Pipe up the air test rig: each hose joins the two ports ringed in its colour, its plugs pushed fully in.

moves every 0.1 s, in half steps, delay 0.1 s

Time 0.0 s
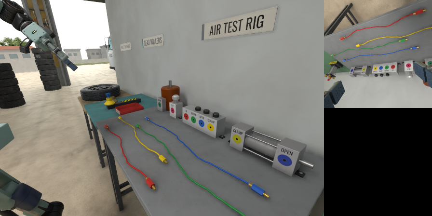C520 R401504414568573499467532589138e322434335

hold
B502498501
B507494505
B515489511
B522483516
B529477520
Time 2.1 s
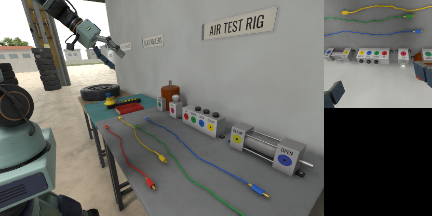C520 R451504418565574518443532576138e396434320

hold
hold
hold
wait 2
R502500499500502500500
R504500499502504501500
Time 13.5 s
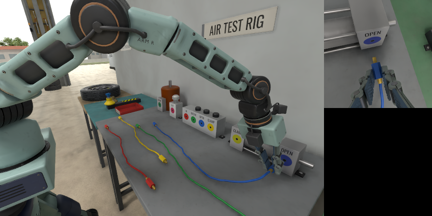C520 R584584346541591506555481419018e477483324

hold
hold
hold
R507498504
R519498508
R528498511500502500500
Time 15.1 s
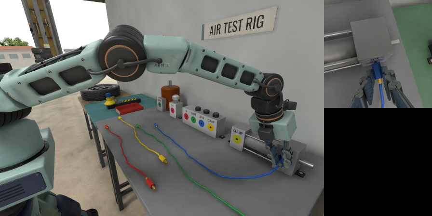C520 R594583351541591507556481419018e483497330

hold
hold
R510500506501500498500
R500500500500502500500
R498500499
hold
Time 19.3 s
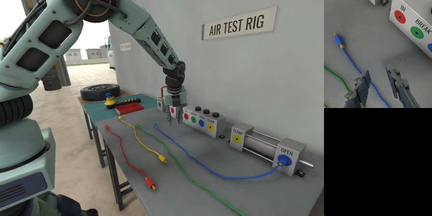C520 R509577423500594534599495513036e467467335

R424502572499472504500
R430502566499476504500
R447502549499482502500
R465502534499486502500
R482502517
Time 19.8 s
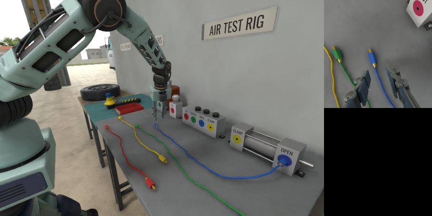C520 R490577440489595531594499535036e468469347

R495500505
hold
hold
R500500500
R500500500500498500500
R501502502
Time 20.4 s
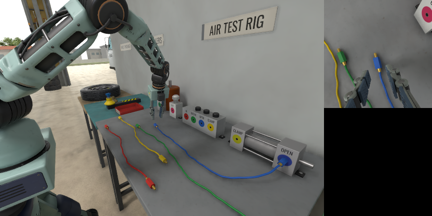C520 R488577442487595530592500538036e468470348

R499510504
R495522505
R492540510
R491554515e515530519
R491554515e515530519
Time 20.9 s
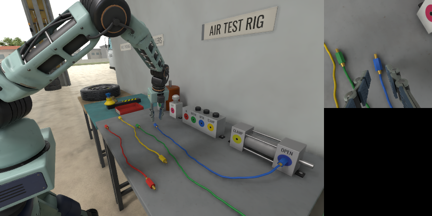C520 R487582444487595530592500539036e470473351

R494544510
R496532507
R499524504
R499514502
hold
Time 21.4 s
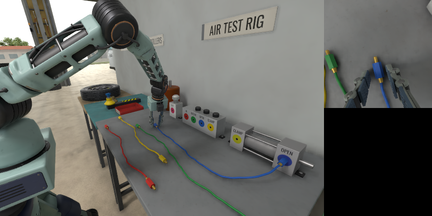C520 R485593447487595530592500539036e473479355

R500502500500500500464
hold
hold
hold
hold
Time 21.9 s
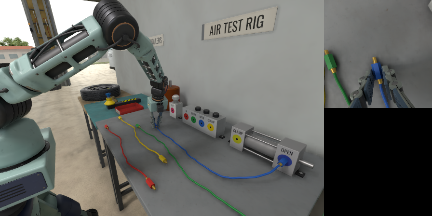C520 R485594447487595530592500539019e473479355

hold
hold
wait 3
R502500501
hold
R501500502
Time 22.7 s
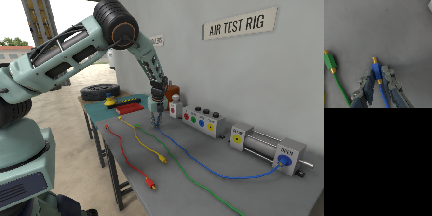C520 R485594447487595530592500539018e473479355

hold
hold
R505494497500504500500
R511486493500508500500
R520476489500516500500
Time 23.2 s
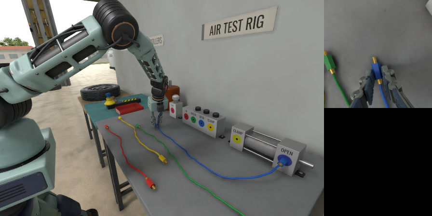C520 R486593446488595530593500537018e473479355

R527470485500524500500
R536470480500530500500
R540476477500534500500
R543484476500536500500
R543492476498536499500
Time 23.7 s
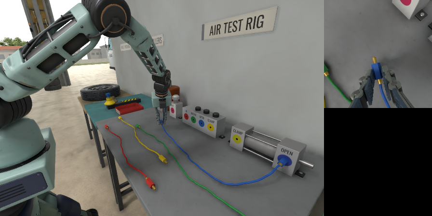C520 R495586442496594533599500512018e469472352

R543496474498538499500
R543496476499536498500
R543498474500536500500
R541498477500536500500
R541498477499536498500
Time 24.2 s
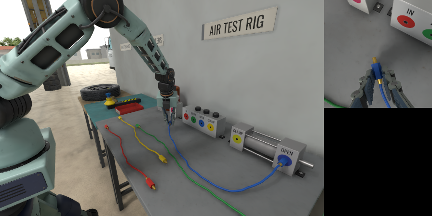C520 R507585435507595531598500478018e465467352

R541496477499536498500
R543496474499538498500
R543496474499536498500
R543496474498536501500
R543496476498536501500
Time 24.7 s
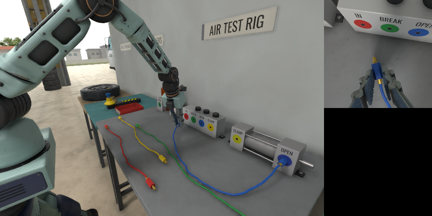C520 R518584429518595527584499447018e462464356

R541498477499536498500
R541498475499536498500
R538498478500532500500
R532498481498528501500
R523498486498520499500
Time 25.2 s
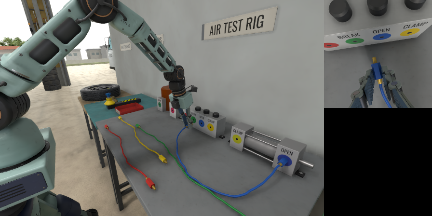C520 R529584423525595519563499422018e460465360

R513498493499512498500
R505500497
hold
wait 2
R509500502
R517500508500502500500
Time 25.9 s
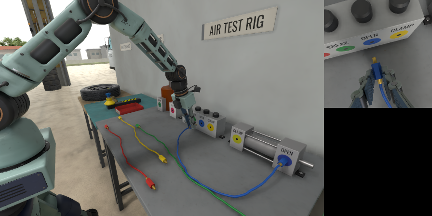C520 R532584421527595517557498418018e460465363

R524500512e517522502
R527500516
R526500512500500500500
R520500511
R515500511
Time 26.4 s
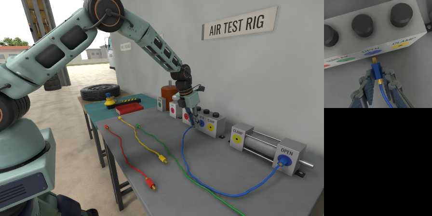C520 R538584424527595516556498417018e463470363

R516500512
R518500512501500498500
R523500517503500495500
R525500518
R527500518503500495500
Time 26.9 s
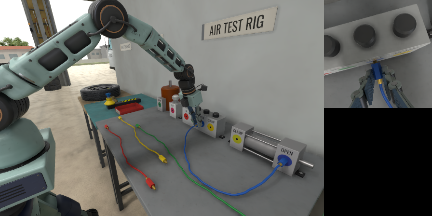C520 R541583426527595516556498417018e465474365

R525500518505500495500
hold
R520500513
hold
R518500512
R508500506501500498500
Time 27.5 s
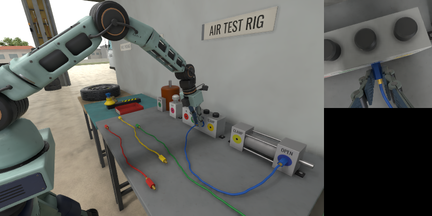C520 R542583427527595516556498417018e466475366

R500500500500500500500
R498500499
hold
R498500499
hold
R498500499499500502518
hold
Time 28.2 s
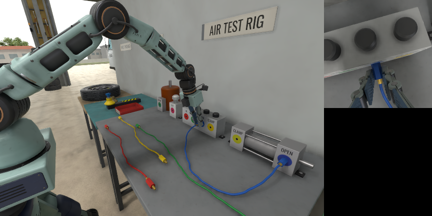C520 R542584427527595516556498417018e465474365

hold
hold
R500496500
R495488497499496498500
R488478495501492498500
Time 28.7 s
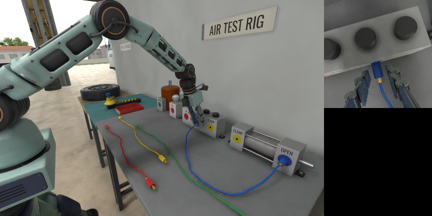C520 R542583427526595516556498417036e466474365

R477464492502482499500
R463456493500474500500
R449466501500468500500
R438484510502464499500
R436496515502462499500
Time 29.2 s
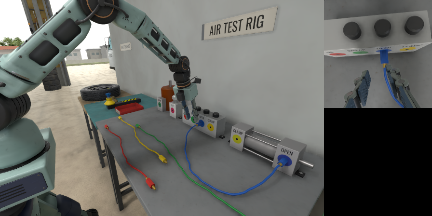C520 R532574426523595522573498432036e461465358

R432502518502462501500
R432504518501464502500
R432504518501462502500
R433504520502462499500
R432504518502464501500
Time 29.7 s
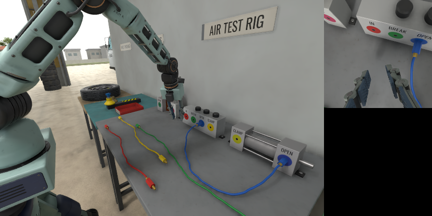C520 R514575431514594530592498462036e459461351

R430504518502462501500
R432504518502462501500
R432504518501462502500
R430504518501462502500
R433504520502464501500
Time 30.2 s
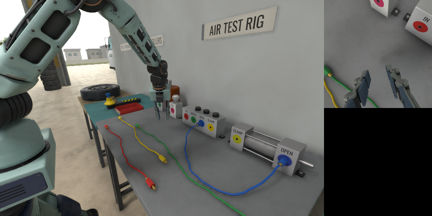C520 R495576435502594535600499496036e459460347

R432504518502462501500
R432504518501462502500
R430504518501462502500
R432504518502462501500
R434504517502464501500e518518499
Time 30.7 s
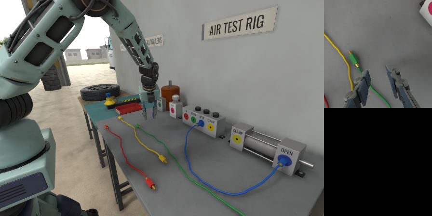C520 R476577440489593535595499532036e462462346

R438504516501466502500
R448502514501470502500
R461502510501480502500
R475502507501488502500
R488500503501494502500
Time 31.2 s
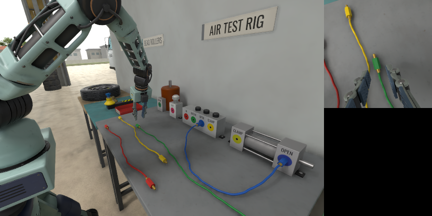C520 R462577443480593531584500555036e465465347

hold
hold
hold
R499512502500500500492
R496524507
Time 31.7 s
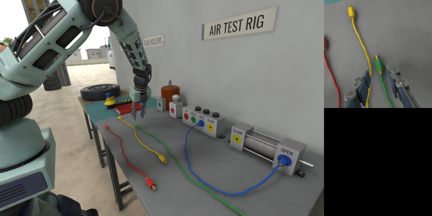C520 R461577443479593531583500556036e465466347

R493542512
R491554515
R491554515
R495542512499502498500
R502526508499504498500
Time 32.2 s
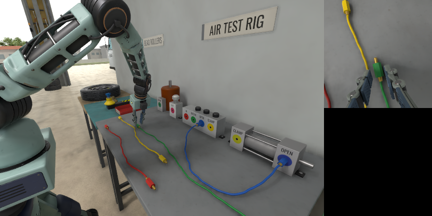C520 R460590447478593531583500556028e468472354

R508514506500506500500
R511510501500506500500
R508510498502504499500
hold
hold
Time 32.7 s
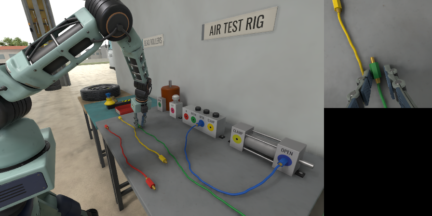C520 R461594448480593532585500553028e469474356

hold
R500500500498500501472
hold
R500500500500500500500
hold
hold
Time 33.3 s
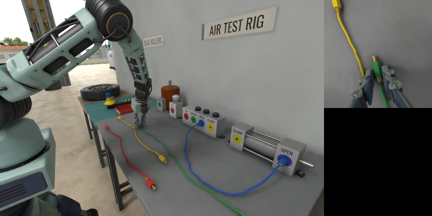C520 R461594447480593532585500553019e469474356

hold
hold
hold
R502494506500504500500
R503486512500510500500
R504476522499516502500
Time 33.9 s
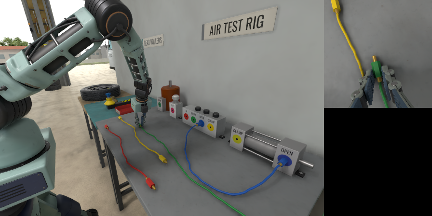C520 R461593448481593532586500551018e468473356

R506470531499524502500
R509470541499530502500
R508476546499534504500
R511486549499536504500
R509494549499538504500
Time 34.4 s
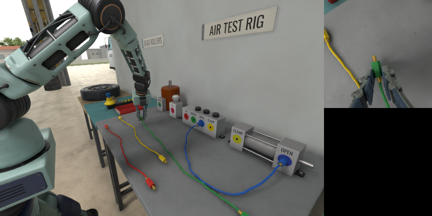C520 R463586458486593535596504527018e463469363

R509496549499538504500
R510496547501536504500
R510498547501536504500
R510498547501536504500
R508496547501536504500
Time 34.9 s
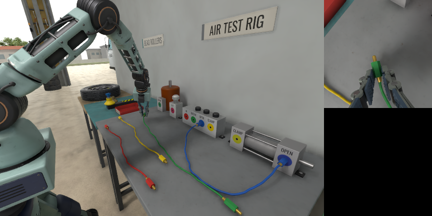C520 R466585471495592538599509492018e455468374

R508496547501536504500
R510498547501536504500
R510498547501536502500
R511496549501538504500
R508496547503536503500
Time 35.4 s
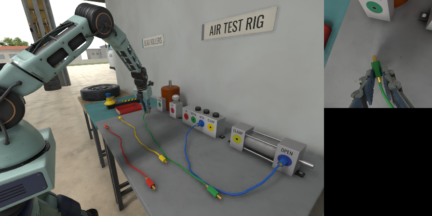C520 R468584484504592538591513460018e447470387

R510498547503538503500
R510498547502538501500
R510496547502536501500
R508496547505536503500
R507498544505532503500
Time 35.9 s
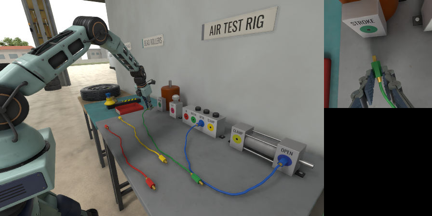C520 R470584497514592537571517431018e437475399

R508498537504528501500
R505498526502520499500
R502498514502512499500
R502498506
R502500501
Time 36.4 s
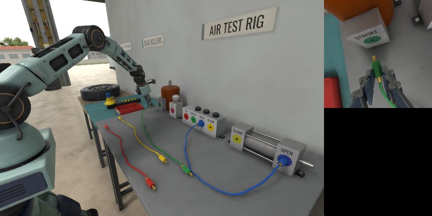C520 R472583505520591536556519419018e431480406

hold
hold
R509500502
R518500506499500502500
R527502509
R530500513
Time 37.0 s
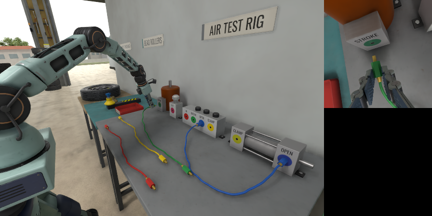C520 R474583505519592535556519419018e432482406

R522500515
R518498512
R515500511
R517500510
R518500512501502498500
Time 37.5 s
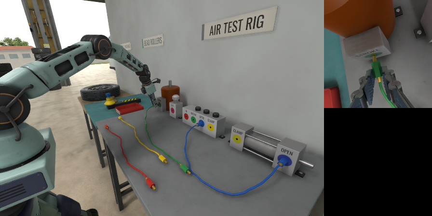C520 R480583509519592535556519419018e435489408

R522500515503502495500
R525500518
R527498518505500495500
R527498518
hold
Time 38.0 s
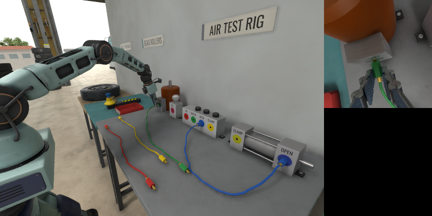C520 R482584510519592534555519419018e436493409

hold
hold
R525496518501500498500
R530496519500498500500
R530498519
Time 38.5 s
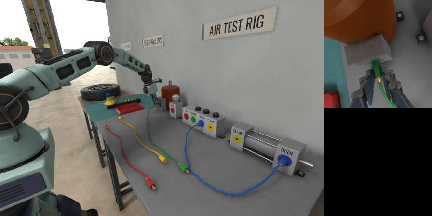C520 R482583511519592533555518419018e437496410

hold
hold
R513498509503500497500
R500500500502500499500
R497500497502500501500
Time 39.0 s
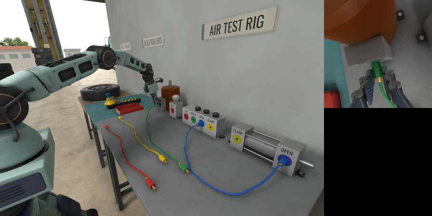C520 R483583511516593532556518419018e438498410

hold
hold
R498500499498500501518
hold
hold
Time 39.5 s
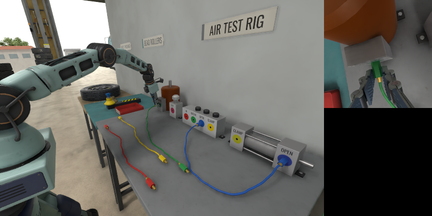C520 R482583511515593533556519419022e438496409

hold
R499498498
R498490494500504500500
R495478489500508500500
R491462473500516500500
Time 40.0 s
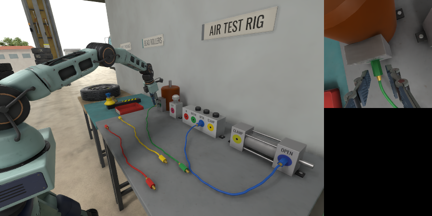C520 R482583510516593532555519419036e438495409

R492456453499524498500
R503464425499530498500e478410462
R512482404498534499500e481418458
R522494395496534499500
R522500395496532499500
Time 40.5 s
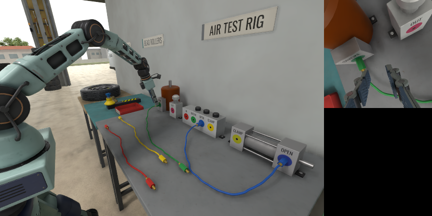C520 R482574494524593528535518408036e432475401

R522504393494534500500
R523504391494534500500
R522504395494532500500
R522504393494532502500
R522504393494534502500
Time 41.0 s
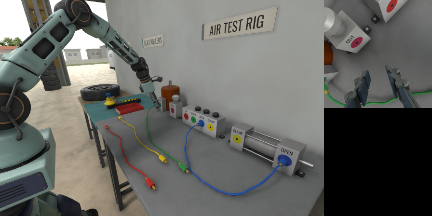C520 R489575466531594516506515401036e427462393

R524502393494534500500
R524502393494532500500
R523502397494532502500
R522504395494532502500
R522504395494532502500
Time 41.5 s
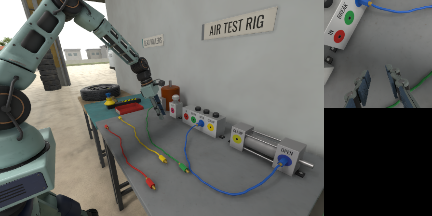C520 R495575437533594502476511404036e424455386

R522504395494534502500
R522502393494534502500
R522502393495532503500
R522504395497532503500
R522504395497532503500
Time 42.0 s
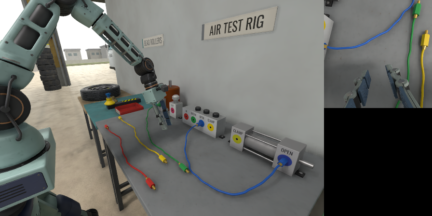C520 R501576408530595488447506415036e425452381

R522502393495534503500
R520502394495532503500
R520504395496532501500
R520502404496530501500
R517502421497524503500
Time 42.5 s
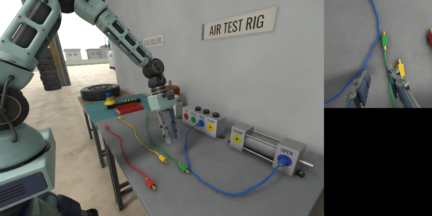C520 R507577379523595477424502435036e431451376

R512502443497518503500e523502484
R507502465498512501500e515502488
R504500484e505500497
hold
hold
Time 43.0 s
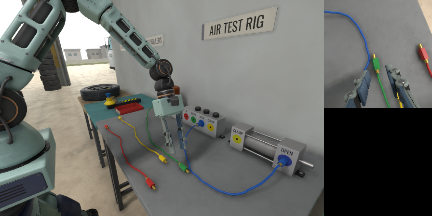C520 R511578366517595473415500447036e436452373

R500500500
R498500501500500500488
R496500509
R493500520
R484502541500502500500
R479506553
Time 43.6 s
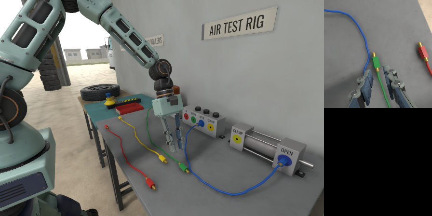C520 R510578368517595473415500447024e435452374

R483526544500502500500
R492546523
R496556509
R498556501500500500500
R505546488
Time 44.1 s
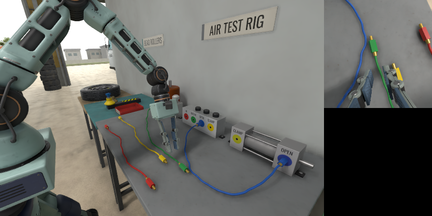C520 R506586377517595472414500448024e436457381

R514534476
R520518466
R521506463
R523502461
R521502463
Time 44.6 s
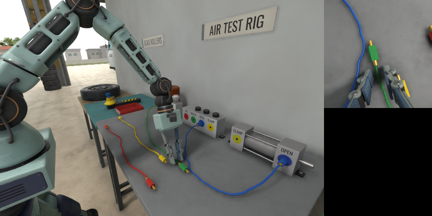C520 R510594370517594472414500448024e442461381

R519502468
R512500476
R507500488
R503500495
hold
